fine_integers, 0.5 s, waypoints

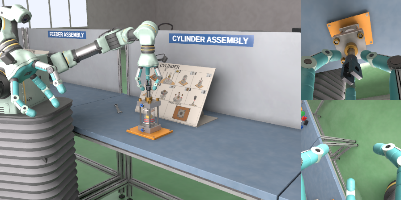R 445 -481 307, 65 -11 -75, -74 13 -66, 86, tips 0 -51 147, 45 25 147, -45 25 147. L 559 168 212, 0 0 -100, 97 -25 0, 39, tips 0 28 146, 24 -14 146, -24 -14 147. Base. Camera 860 -1203 504, -20 95 -24, 98 21 -2
44513,-48097,30689,-16565,19682,-7474,8623,0,-5078,14655,4470,2518,14700,-4457,2531,14685,55861,16771,21243,-24876,-19184,21,3943,0,2797,14611,2362,-1384,14611,-2392,-1417,14658,0,0,0

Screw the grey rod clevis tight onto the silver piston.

44523,-48112,30685,-16580,19689,-7476,8636,0,-5133,14665,4450,2502,14698,-4518,2534,14698,55856,16786,21320,-9097,-30055,5,3943,0,2806,14609,2369,-1396,14606,-2404,-1416,14666,6,-11,-1
